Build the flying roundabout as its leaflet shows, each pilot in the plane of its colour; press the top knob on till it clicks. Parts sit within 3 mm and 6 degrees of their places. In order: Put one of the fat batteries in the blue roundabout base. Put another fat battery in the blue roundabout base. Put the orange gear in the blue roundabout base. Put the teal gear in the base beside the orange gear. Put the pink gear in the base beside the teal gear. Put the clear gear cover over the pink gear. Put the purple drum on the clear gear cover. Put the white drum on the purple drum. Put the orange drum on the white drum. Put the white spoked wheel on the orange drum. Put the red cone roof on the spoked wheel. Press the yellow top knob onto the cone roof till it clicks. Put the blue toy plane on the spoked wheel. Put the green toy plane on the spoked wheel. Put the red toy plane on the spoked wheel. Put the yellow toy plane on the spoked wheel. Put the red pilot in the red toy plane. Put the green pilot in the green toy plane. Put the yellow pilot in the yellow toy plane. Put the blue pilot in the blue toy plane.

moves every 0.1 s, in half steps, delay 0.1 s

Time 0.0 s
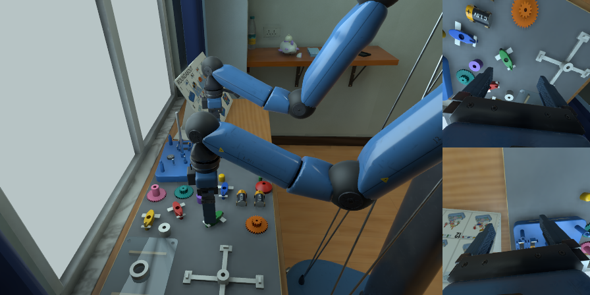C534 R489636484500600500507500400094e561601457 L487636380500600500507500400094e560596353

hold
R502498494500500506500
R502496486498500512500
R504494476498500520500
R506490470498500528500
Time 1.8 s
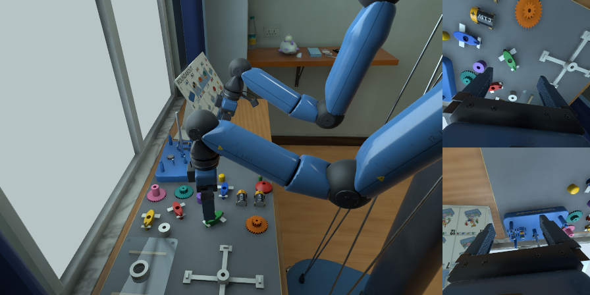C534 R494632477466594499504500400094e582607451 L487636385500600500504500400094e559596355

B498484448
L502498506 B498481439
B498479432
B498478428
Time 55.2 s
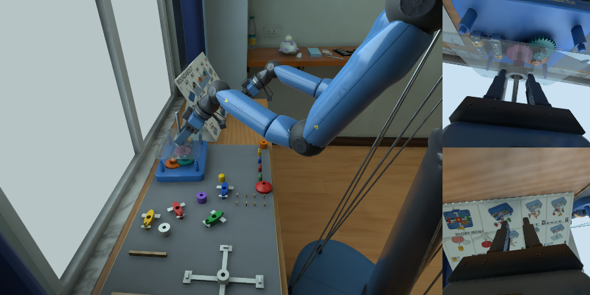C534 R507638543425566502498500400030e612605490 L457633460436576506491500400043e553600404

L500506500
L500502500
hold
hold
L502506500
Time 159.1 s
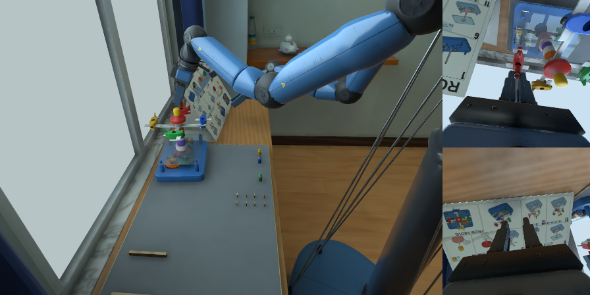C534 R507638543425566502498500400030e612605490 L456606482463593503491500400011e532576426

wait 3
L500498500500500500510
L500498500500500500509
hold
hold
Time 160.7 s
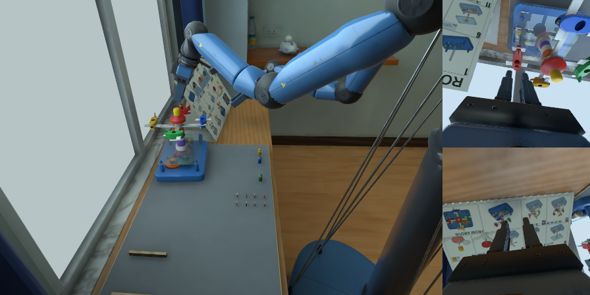C534 R507638543425566502498500400030e612605490 L458602480463593503491500400020e533577426

L580510449500504504500
L584520447500502506500
L582528447500500506500
L580536445500498506500
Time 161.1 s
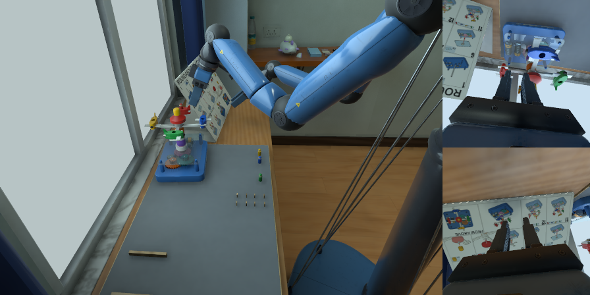C534 R507638543425566502498500400030e612605490 L474604470459591505488500401024e545591417

L576542443
L574546444500498504500
L574548444
L572550444498498502500
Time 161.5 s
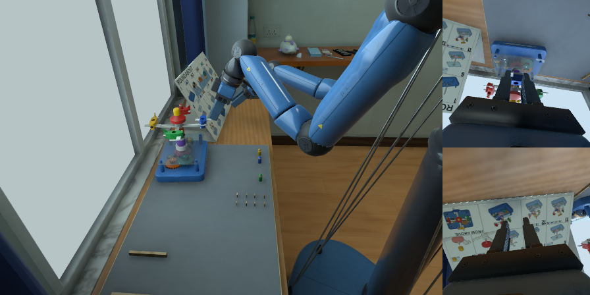C534 R507638543425566502498500400030e612605490 L491612458456589505490501401024e561602403

L572550446498498502500
L570552448500498504500
L568556448
L566558448500500502500
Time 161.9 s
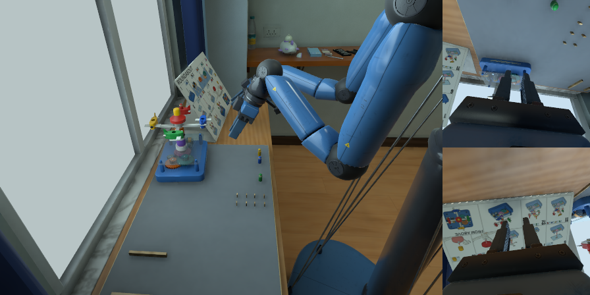C534 R507638543425566502498500400030e612605490 L509625445453588504491500400024e580609381

L562558450500500504500
L556558456500500504500
L548554464
L530542476
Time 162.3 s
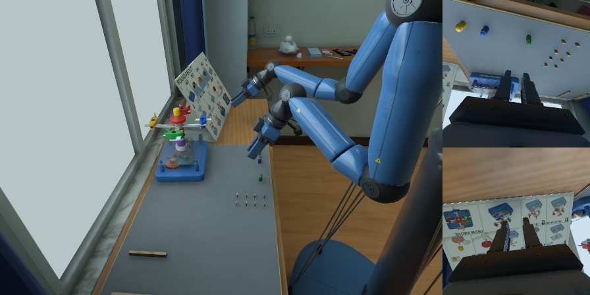C534 R507638543425566502498500400030e612605490 L522638434451587504491500400024e590607363

L514528488500500500500
L506514496
hold
hold
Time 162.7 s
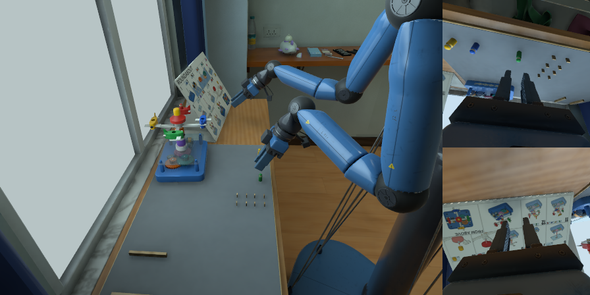C534 R507638543425566502498500400030e612605490 L525643432450587504491500400024e592607360

hold
L500512500
L500526500
L500536500
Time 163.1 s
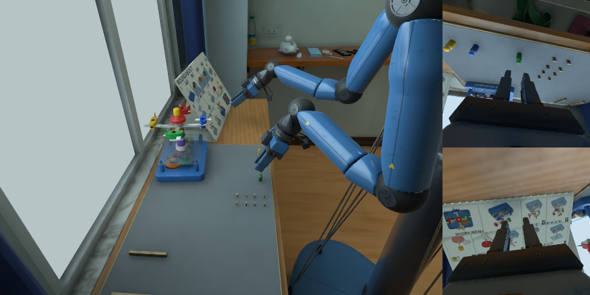C534 R507638543425566502498500400030e612605490 L525645432451587504491500400024e592607360

L500538500
L500534500
L500526498500500500476
L500514498
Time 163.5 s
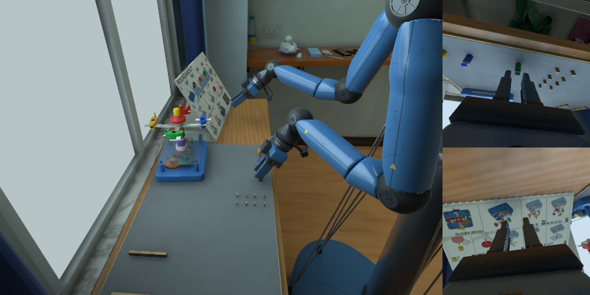C534 R507638543425566502498500400030e612605490 L525653432451587504491500400024e592607359

L500506500
hold
hold
hold
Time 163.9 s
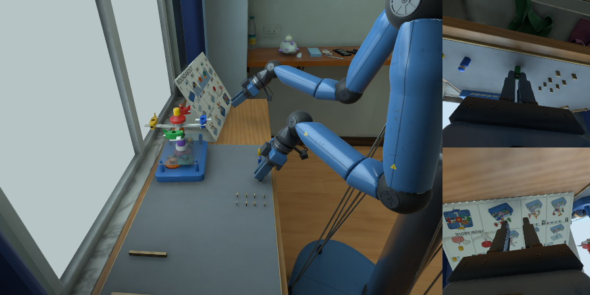C534 R507638543425566502498500400030e612605490 L525654432451587504491500400011e592607359

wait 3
L500482500
L496460500
L478442502
L458430504
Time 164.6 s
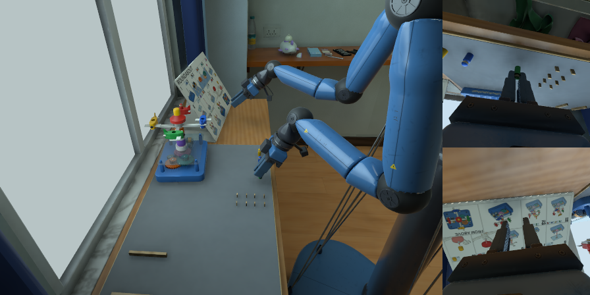C534 R507638543425566502498500400030e612605490 L524650432451587504491500400011e592607360

L442428506
L432430508
L426434508
L424436507
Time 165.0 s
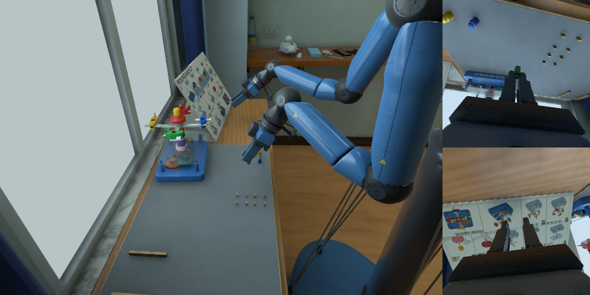C534 R507638543425566502498500400030e612605490 L512635433451587505491500400011e588608370

L424438507
L422440509
L420444509
L418446509
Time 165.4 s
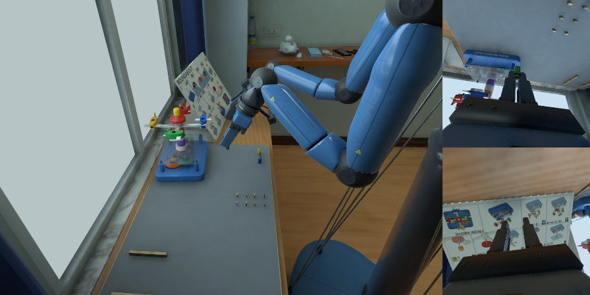C534 R507638543425566502498500400030e612605490 L495621435451587504491500400011e575608384

L414448509
L412452509
L412458509
L414462509
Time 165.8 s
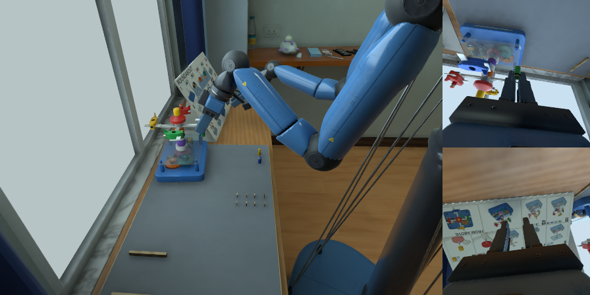C534 R507638543425566502498500400030e612605490 L476610437451587504491500400011e558604395

L420470507
L432482506
L456498504
L478510502
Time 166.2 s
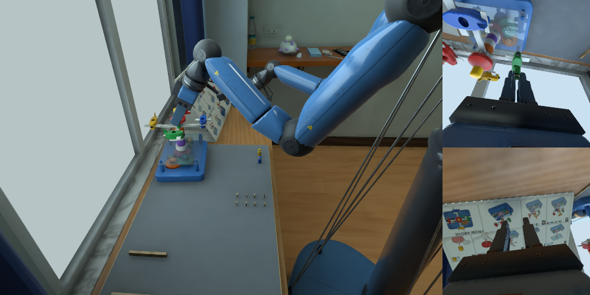C534 R507638543425566502498500400030e612605490 L459604439451587504491500400011e544597401

hold
hold
L502500500
hold
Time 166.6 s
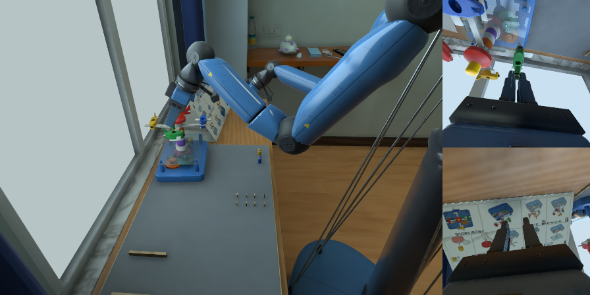C534 R507638543425566502498500400030e612605490 L456605439451587504491500400011e543596401

hold
L500508500
L500516500
L500514500
